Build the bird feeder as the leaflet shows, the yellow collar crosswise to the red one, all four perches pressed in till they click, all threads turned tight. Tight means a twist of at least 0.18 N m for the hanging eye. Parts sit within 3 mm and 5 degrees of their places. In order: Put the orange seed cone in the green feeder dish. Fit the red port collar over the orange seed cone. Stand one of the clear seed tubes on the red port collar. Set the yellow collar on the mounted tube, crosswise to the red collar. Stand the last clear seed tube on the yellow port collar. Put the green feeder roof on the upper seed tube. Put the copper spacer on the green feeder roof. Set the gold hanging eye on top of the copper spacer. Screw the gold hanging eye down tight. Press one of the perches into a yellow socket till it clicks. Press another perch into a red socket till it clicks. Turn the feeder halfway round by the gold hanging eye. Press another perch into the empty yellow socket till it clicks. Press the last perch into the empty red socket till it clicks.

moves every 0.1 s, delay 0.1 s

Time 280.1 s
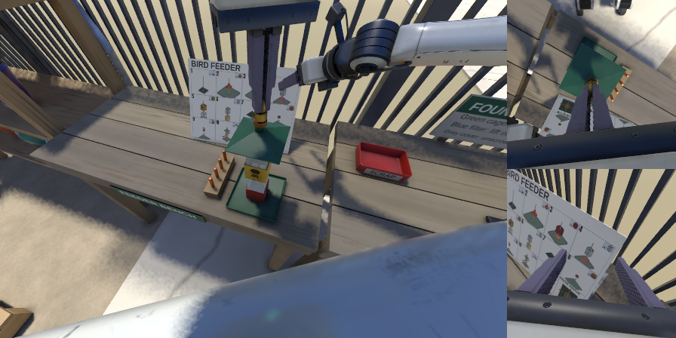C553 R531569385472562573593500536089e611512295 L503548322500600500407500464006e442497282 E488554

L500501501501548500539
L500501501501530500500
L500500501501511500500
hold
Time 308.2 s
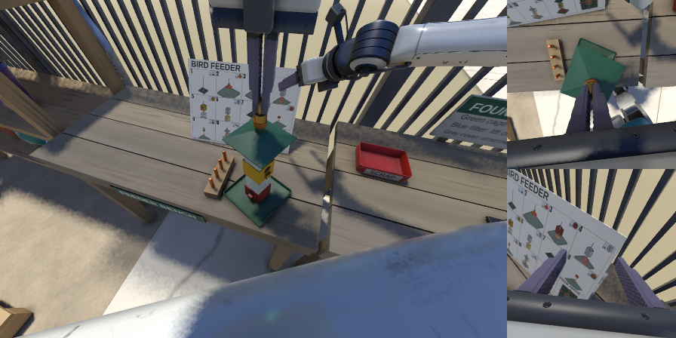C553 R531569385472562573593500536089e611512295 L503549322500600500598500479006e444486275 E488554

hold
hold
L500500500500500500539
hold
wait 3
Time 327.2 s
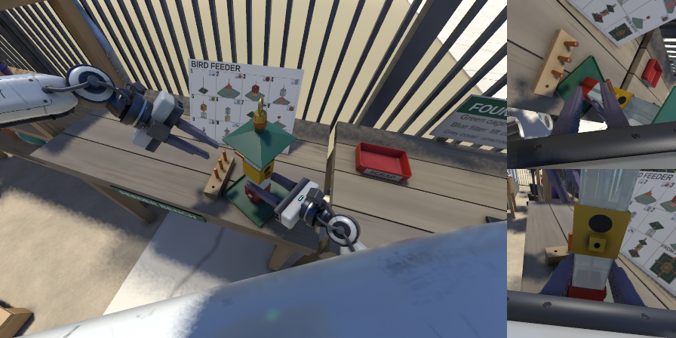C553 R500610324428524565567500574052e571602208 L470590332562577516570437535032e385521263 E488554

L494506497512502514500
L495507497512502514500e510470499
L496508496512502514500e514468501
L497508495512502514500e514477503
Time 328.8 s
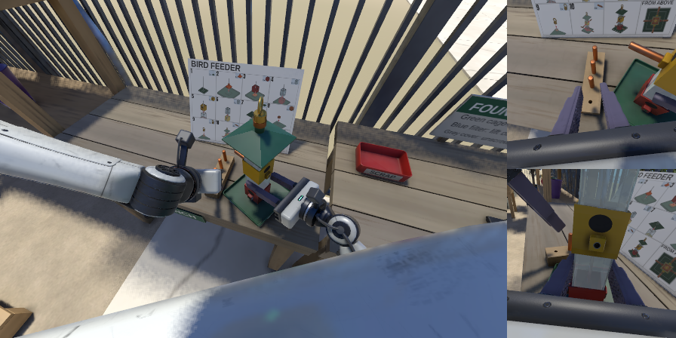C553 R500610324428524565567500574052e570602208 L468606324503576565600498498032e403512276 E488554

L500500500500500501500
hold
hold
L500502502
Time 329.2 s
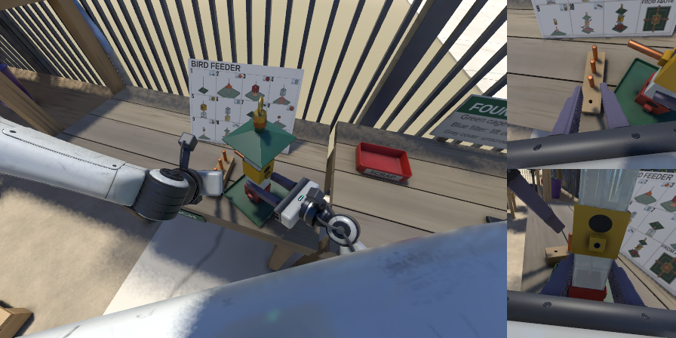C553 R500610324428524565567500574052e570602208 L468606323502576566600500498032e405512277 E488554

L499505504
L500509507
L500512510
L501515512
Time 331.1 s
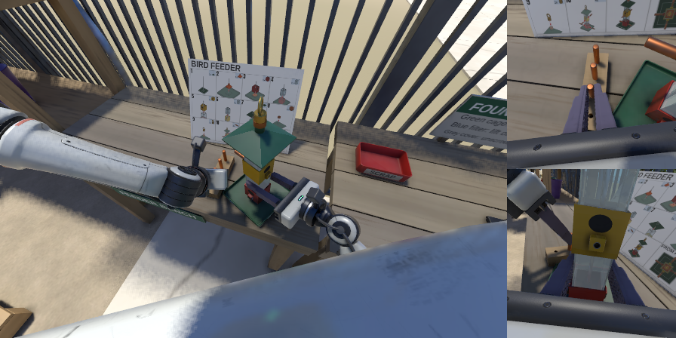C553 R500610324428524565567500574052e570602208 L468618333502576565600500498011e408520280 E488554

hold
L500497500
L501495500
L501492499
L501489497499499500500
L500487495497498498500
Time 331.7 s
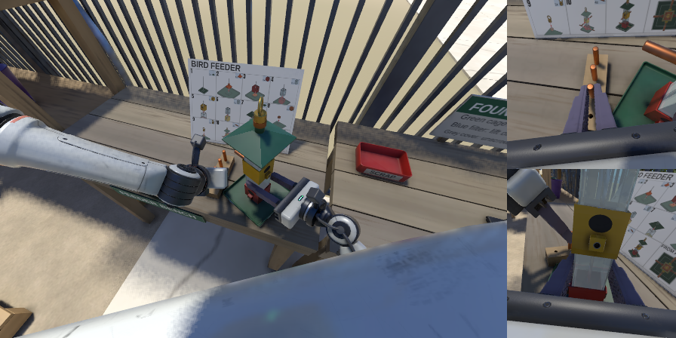C553 R500610324428524565567500574052e570602208 L468616333502576565600500498011e408519280 E488554

L501487492495496495500
L502491487493494493500e494489494
L503494484490493492500
L503496482489492490500
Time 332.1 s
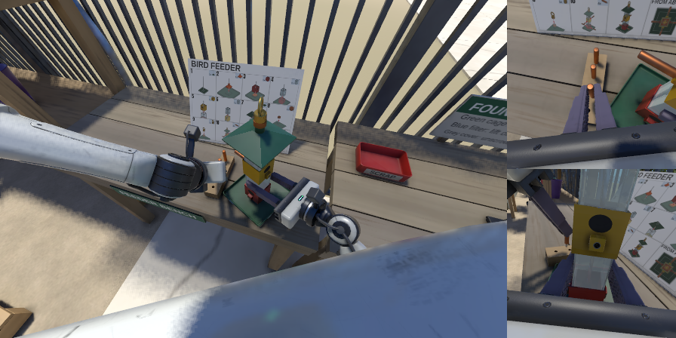C553 R500610324428524565567500574052e570602208 L468611330503579561600495503011e406514278 E488554

L503498481488492488500
L504499482488493487500
L504499482488493487500
L504500482489494487500e482500487
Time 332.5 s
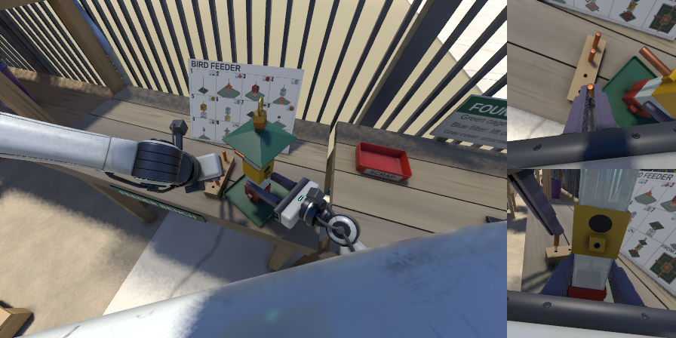C553 R500610324428524565567500574052e570602208 L470610323510587548597480517011e399513273 E488554

L504500483489494486500
L504500485489494486500
L504501485489494486500
L504501485489494486500
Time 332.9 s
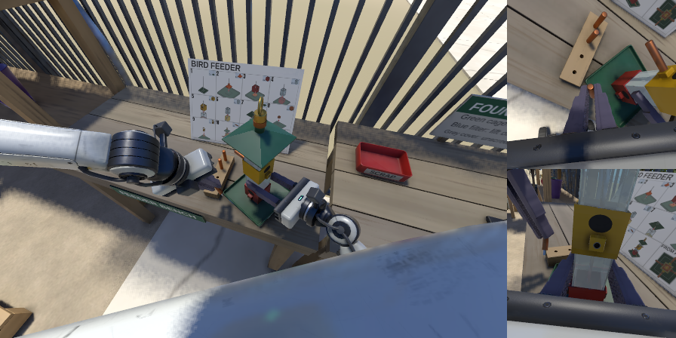C553 R500610324428524565567500574052e570602208 L472609315525591535588464530011e391515267 E488554

L504500486490494485500
L505500487491494485500
L505500488491494485500
L505500489490494485500
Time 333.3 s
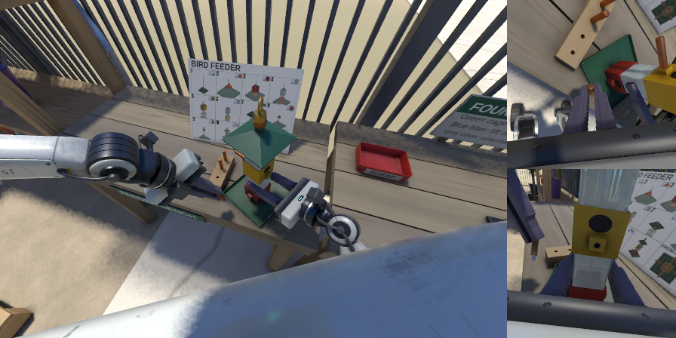C553 R500610324428524565567500574052e570602208 L474610308544587523574450546011e384520261 E488554

L505500489490494485500
L506500490491493485500
L506500491491493485500
L505500492491492485500
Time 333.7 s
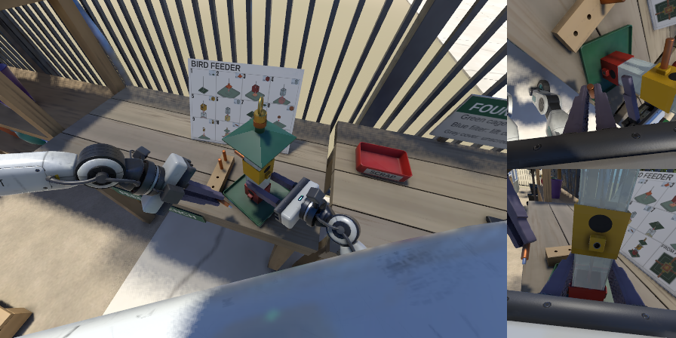C553 R500610324428525565567500574052e570602208 L476610304559579517558444558011e378528254 E488554

L505500492492492486500
L505500493492491486500
L505501494491491486500
L505501495491491487500
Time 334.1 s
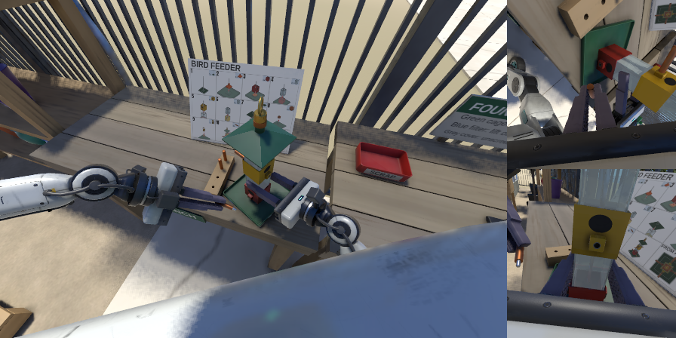C553 R500610324428525565567500574052e570602208 L478610301573566516538441572011e374538246 E488554

L505501496491490487500
L504501497491489488500
L504502498491488489500
L504503498491488489500
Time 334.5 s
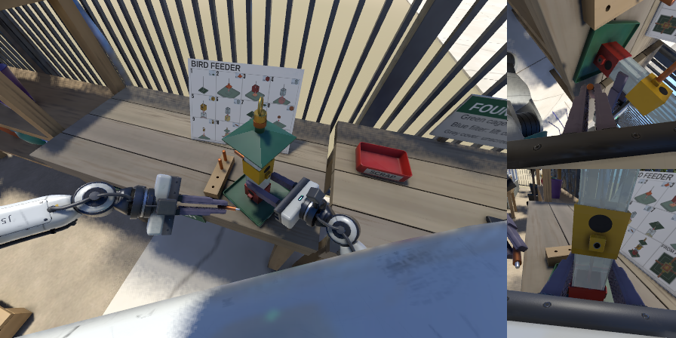C553 R500610324428525565567500574052e570602208 L480610299583553519514447584011e372546240 E488554

L504503499491487490500
L503504500491487491500
L503505501490487492500
L502506501490486493500
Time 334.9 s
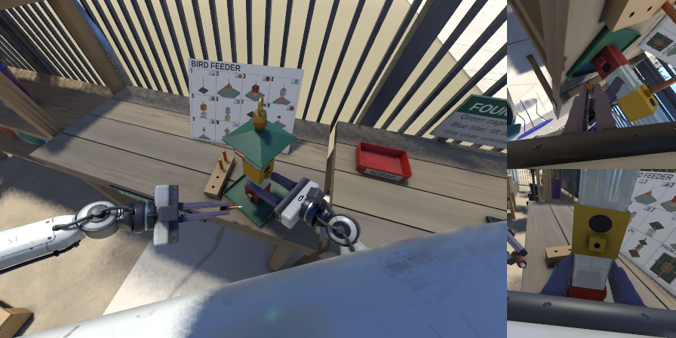C553 R500610324428525565567500574052e570602208 L482612299586542531487460591011e372553234 E488554

L502506501490485495500
L502507501490485497500
L502508502489485498500
L501510501489485499500
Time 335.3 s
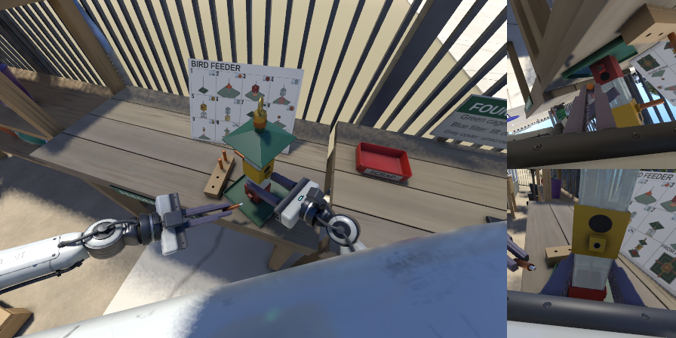C553 R500610324428525565567500574052e570602208 L483614300582540542466474591011e372555233 E488554

L501511501489486500500
L500511501489486501500
L499512500489486503500
L500512499489486505500
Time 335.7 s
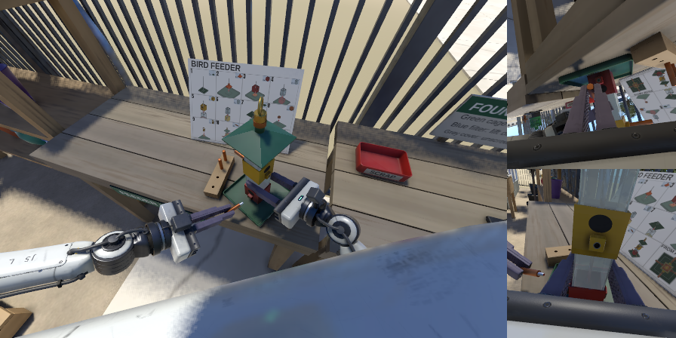C553 R500610324428524565567500574052e570602208 L483619300570548553444492582011e374552240 E488554

L501512500489487506500
L503511502491490506500
L505508505493493505500
L507505507495495503500
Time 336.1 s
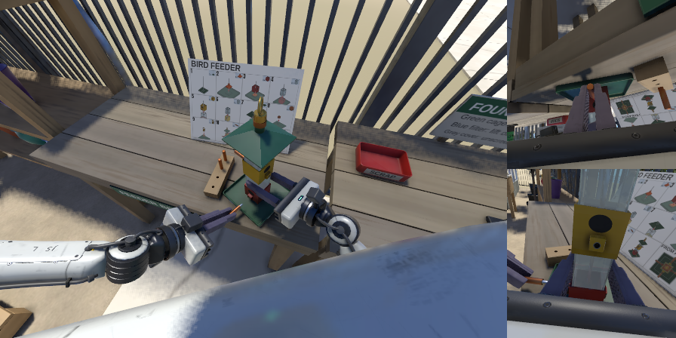C553 R500610324428525565567500574052e570602208 L484625300556561556430499571011e379551252 E488554

L507502508498497502500
L506501506
L505500505500500500500
hold
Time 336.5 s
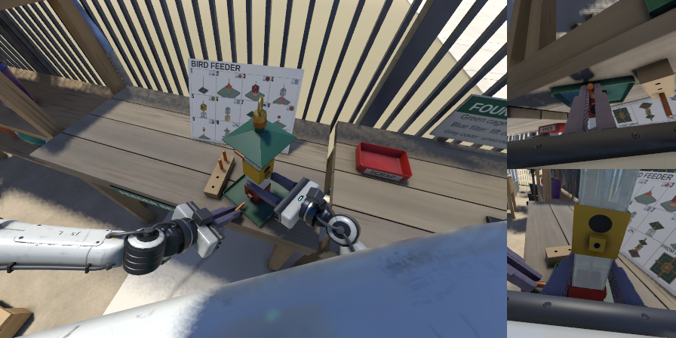C553 R500610324428524565567500574052e570602208 L487626303551565556426499568011e384551259 E488554

L501499501
hold
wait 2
L501499501
L502499502501499499500
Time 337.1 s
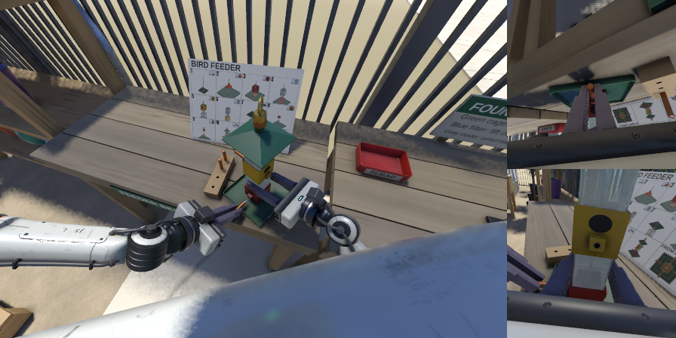C553 R500610324428524565567500574052e570602208 L487626304551565556426500568011e385551260 E488554

L503499504
L503500504
L504500504
L504500504
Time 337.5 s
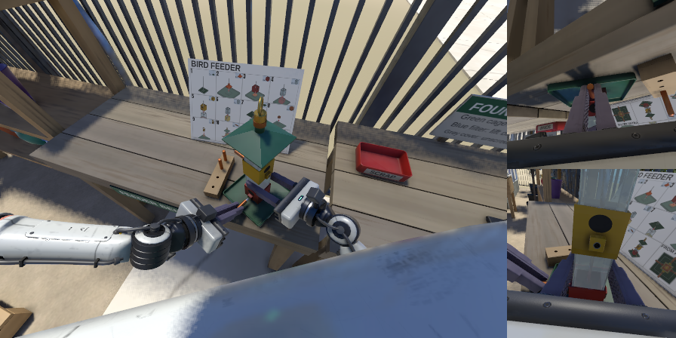C553 R500610324428524565567500574052e570602208 L489626306551565557426500567011e386552260 E488554

L503500504
L503500504
L504499504
L504499503
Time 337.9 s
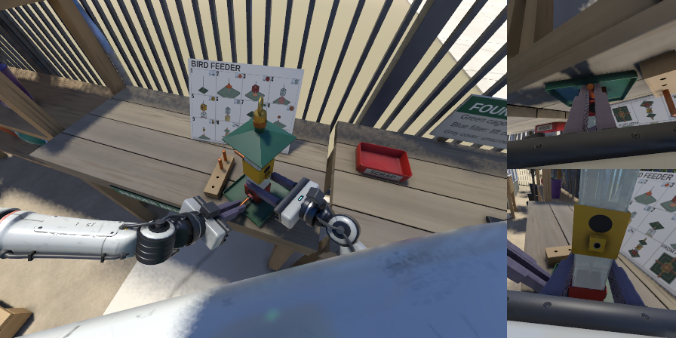C553 R500610324428524565567500574052e570602208 L490626308551565557426500567011e387552262 E488554

L502499502
L501499501
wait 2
L502499502
L504499504
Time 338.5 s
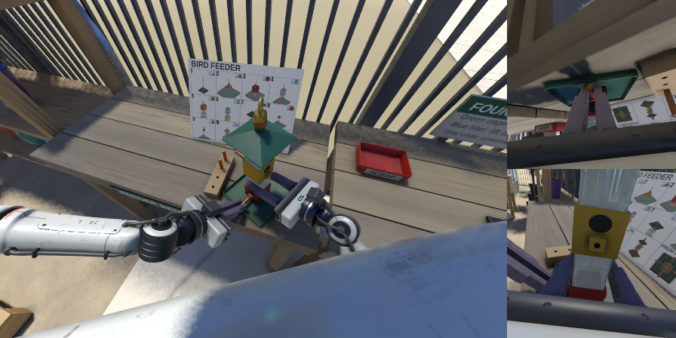C553 R500610324428524565567500574052e570602208 L491626308551565556426500567011e388552263 E488554

L506499506
L507499507
L507499508
L508499509
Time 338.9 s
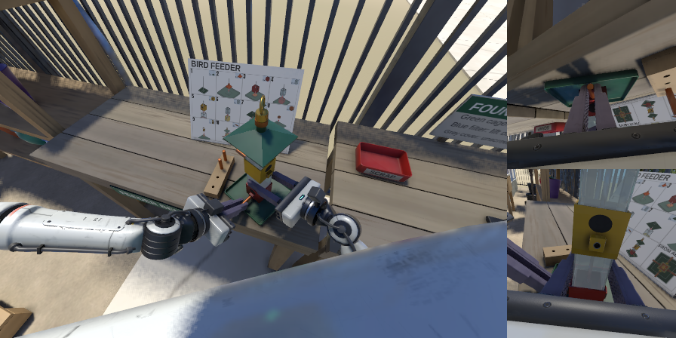C553 R501610325429524566568499573052e571602209 L492626309551565556426500567011e389552264 E488554

L508499509
L508499510
L508500509
hold
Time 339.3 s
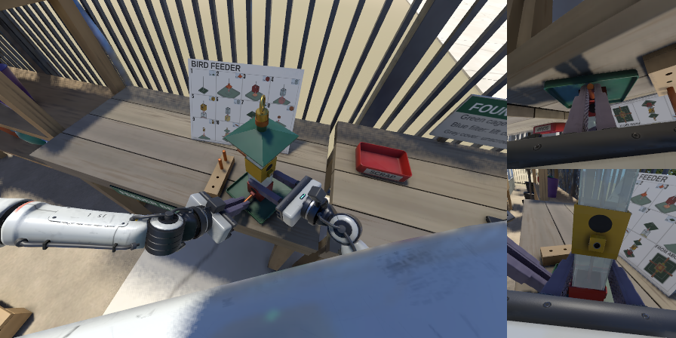C553 R502609325430524567569497573052e570602209 L493626311551566556426500567011e391551266 E488554

hold
L496500496
L492500493501500499521
L494500495
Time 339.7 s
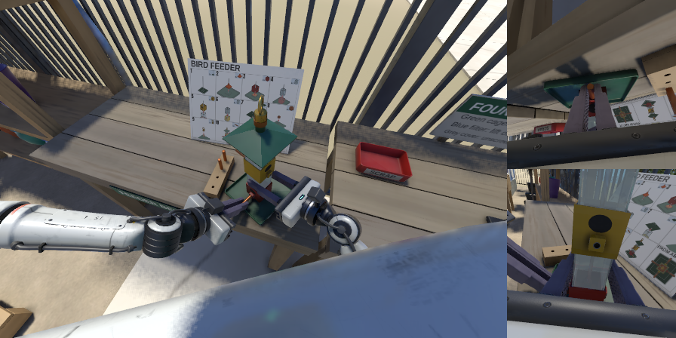C553 R501609325429524566568498573052e570602208 L492626310550566556426500567011e389551264 E488554

hold
hold
hold
L500500499
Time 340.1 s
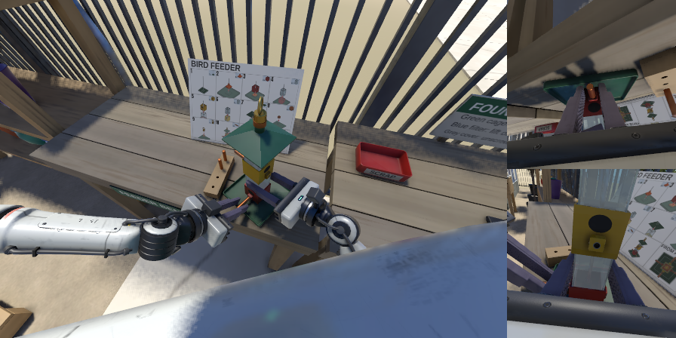C553 R500610324428524565567500574052e570602208 L491626309551565556426500567032e388552263 E488554

hold
hold
hold
R500500500500500500500
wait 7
R500500500500500500540
R500500500500500500540
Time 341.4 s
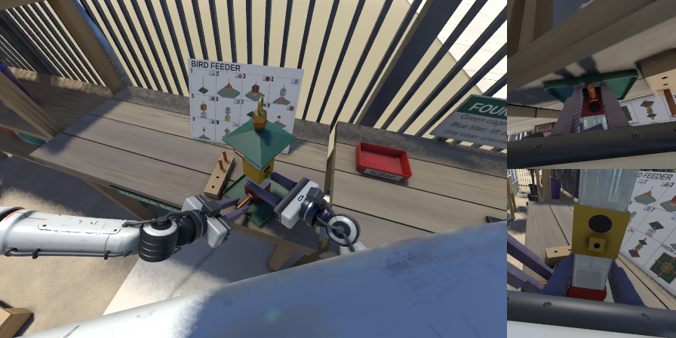C553 R500610324428524565567500574052e570602208 L491626309551565557426500567032e388552263 E488554

R500500500500500500540
R500500500500500500540
R500500500500500500540
R500500500500500500540
R500500500500500500540
R500500500500500500540
R500500500500500500527
hold
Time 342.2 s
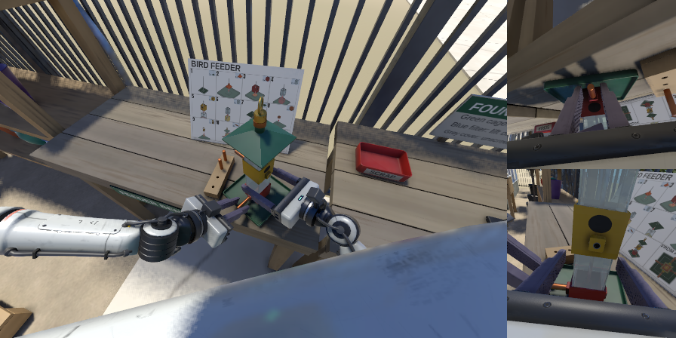C553 R500610324428524565567500574092e570602208 L491626309551565557426500567032e388552263 E488554

hold
hold
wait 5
R500501500
hold
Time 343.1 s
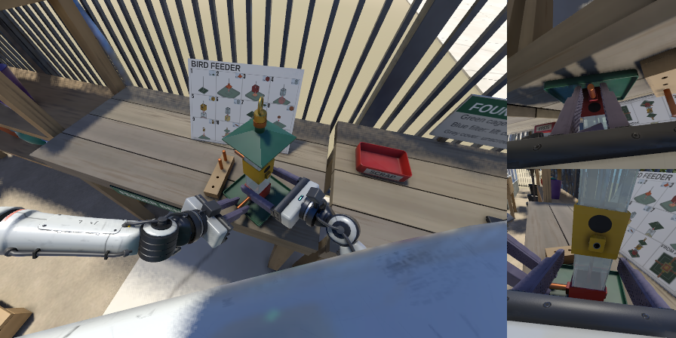C553 R500610324428524565567500574096e570602208 L491626309551565557426500567032e388552263 E488554

R500501500500500499500
hold
hold
R502498498 L497498497
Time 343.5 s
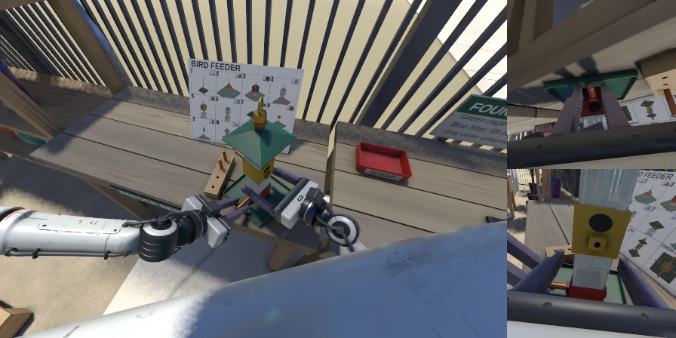C553 R500610324428525565567500574096e570602208 L491626309551565557426500567032e388552263 E488554

R505497496 L495496494
R507497493500500501500 L492493491
R508496492 L490488489500500501512
R509496491 L490478489499500502500
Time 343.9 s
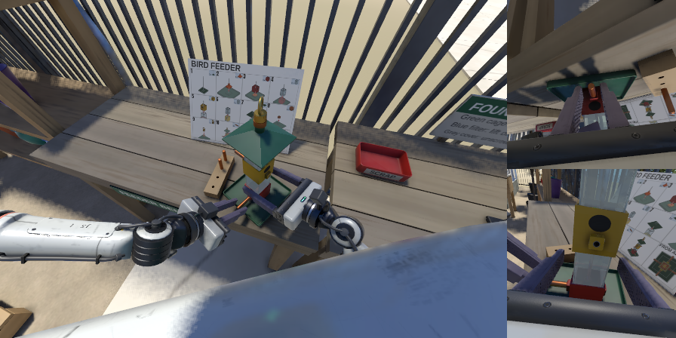C553 R502609322428524565567500574096e572601207 L489624306551565557426500567032e386551260 E488554

R509496491 L492469490498499502500
R508497493 L495461494497498503500e499462507
R505498496 L499455498496498504500e504452513
R503499498 L502451500495498505500e509446513
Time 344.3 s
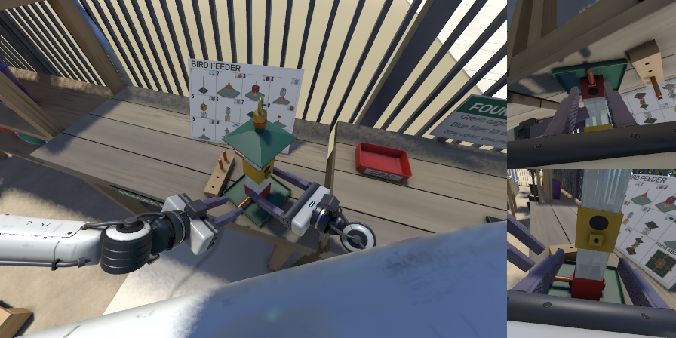C553 R506608319428524565567500574096e576598203 L485611302548568556425499566044e383540260 E488554

L503450500494498505500e513442509
L504449500494498505500e514439503
L504449500494498505500e515441496
L504449501494497506500
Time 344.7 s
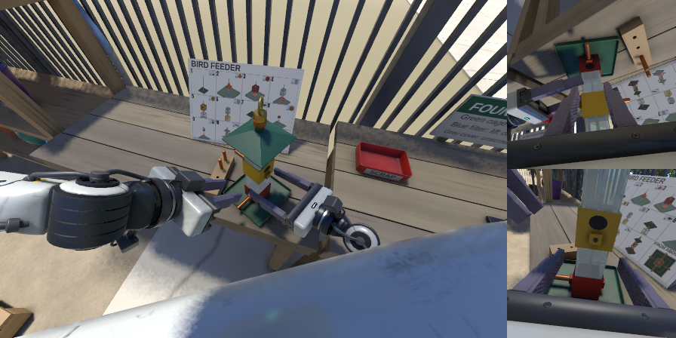C553 R507607318428524565567500574096e577598202 L486589302541575551423499564044e387515263 E488554

L505450500494496506500
L507450500493496506500
L507450500492496506500
L508451500492495507500
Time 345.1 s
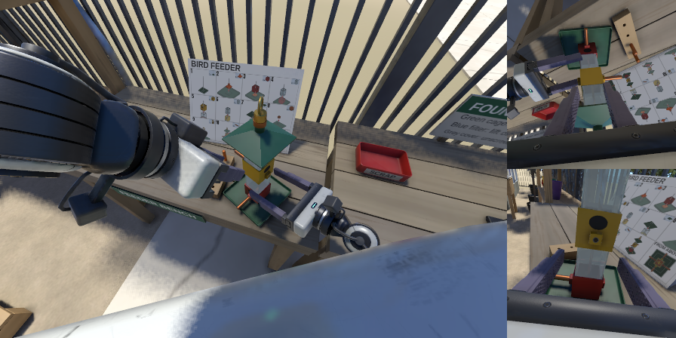C553 R507607318428524565567500574096e577598202 L488567303531583546420497560044e395494260 E488554

L510452500491494507500e530471499
L513455500490494508500
L514460501489493508500
L515469503489491508500
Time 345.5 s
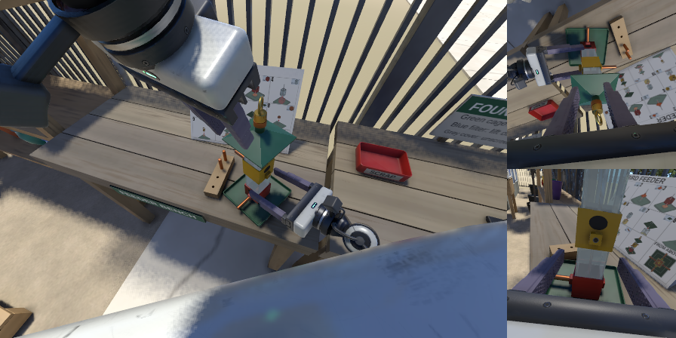C553 R507607318428524565567500574096e577598202 L493545303518591537416496553044e407481260 E488554

L516477506489490508500
L516487511489489507500
L514496516488488505500
L511502522489487503500
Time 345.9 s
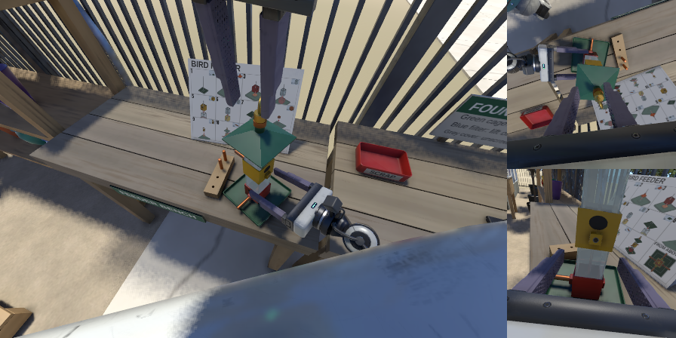C553 R507607318428524565567500574096e577598202 L499535305503598521409494542044e427476265 E488554

L508504526490487501500
L504503526492489500500e527512512
L501501525494491499500e521511509
L500499520496494498500
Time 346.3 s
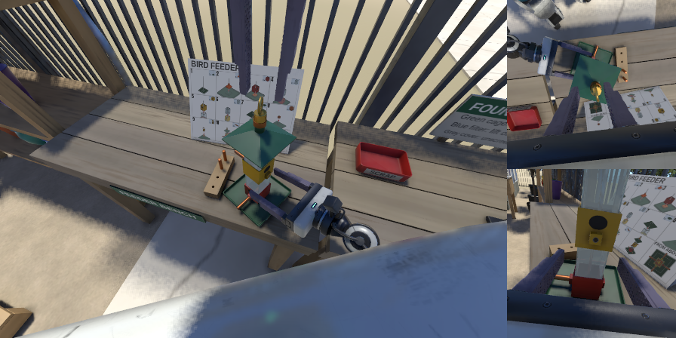C553 R507607318428524565567500574096e577598202 L503536315498600504403497525044e442481271 E488554

L499498513498496498500
L499499507
hold
L500500500
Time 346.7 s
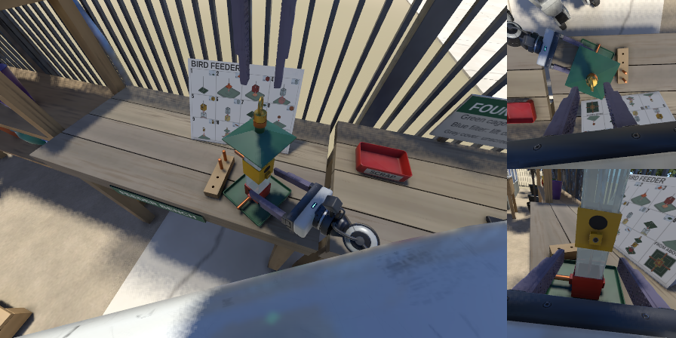C553 R507607318428524565567500574096e577598202 L503535321500600500402500519044e447485274 E488554

hold
hold
L500502501
L500505501
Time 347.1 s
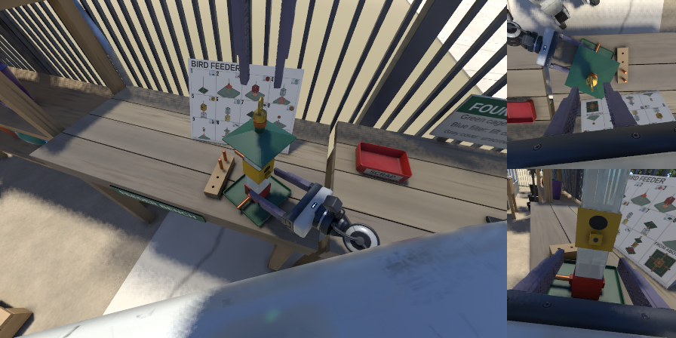C553 R507607318428524565567500574096e577598202 L503535321500600500402500519044e446485274 E488554

L500510501
L500514501
L500517501
L500518500
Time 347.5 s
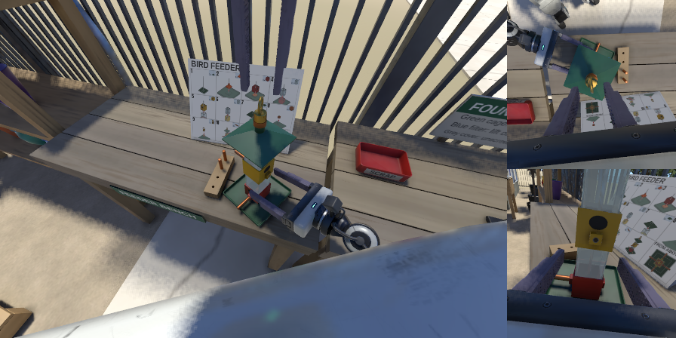C553 R507607318428524565567500574096e577598202 L503539322500600500402500519044e445486275 E488554

L500517500500501500500
L500514500e498501501
L500509500
L500505500
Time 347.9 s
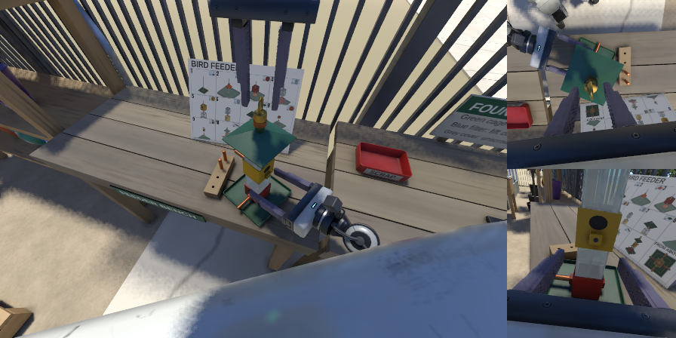C553 R507607318428524565567500574096e577598202 L503547322500600500402500520044e443488276 E488554

hold
hold
L500500500500500500460
L500500500500500500460
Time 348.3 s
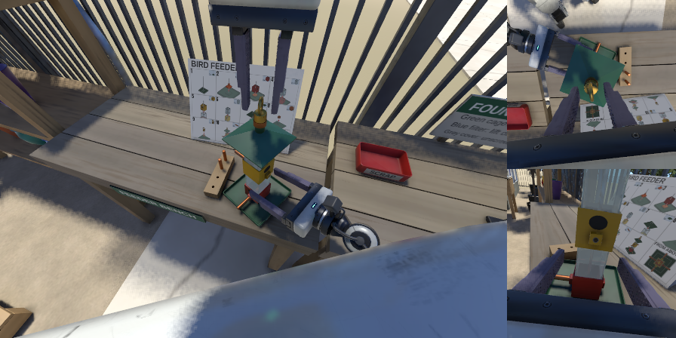C553 R507607318428524565567500574096e577598202 L503548322500600500402500520044e443488276 E488554

L500500500500500500460
L500500500500500500467
hold
hold
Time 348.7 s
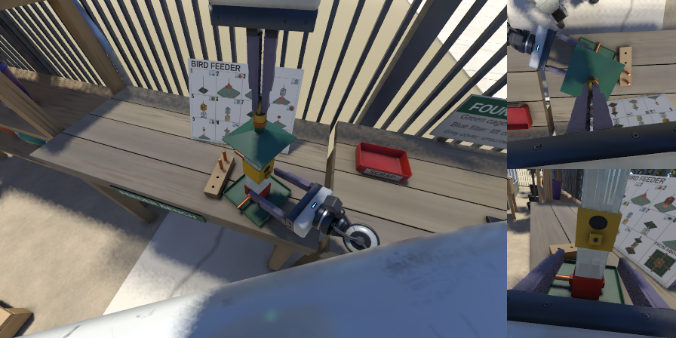C553 R507607318428524565567500574096e577598202 L503548322500600500402500520006e443488276 E488554

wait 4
L499497500
L499495500
L500493500
L500490500500501500500
L501491499500509500500
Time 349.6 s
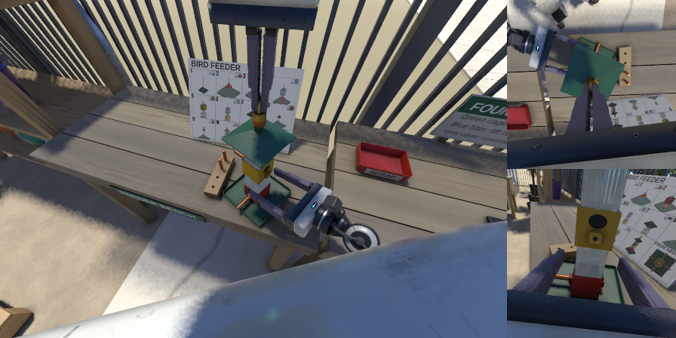C553 R507607318428524565567500574096e577598202 L503547322500600500402500520006e443488276 E488554

L501493499500520500500
L500492499500532500500
L499492500500540500500e499504503
L500494500500544500500e500505503
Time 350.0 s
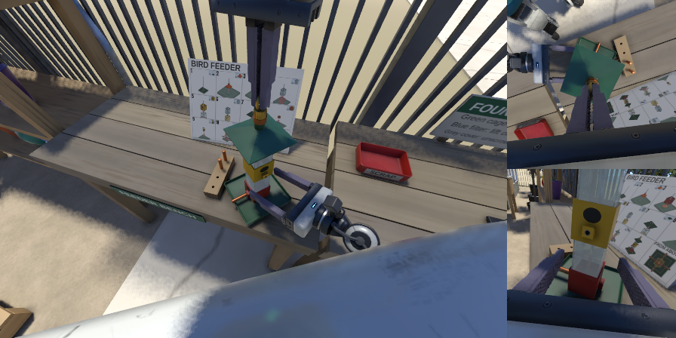C553 R507607318428524565567500574096e577598202 L503546322500600500412500547006e443490277 E488554

L500496499500545500500e499506503
L500496499500545500500e499506503
L500496499500545500500e499505503
L500496499500545500500e500505503
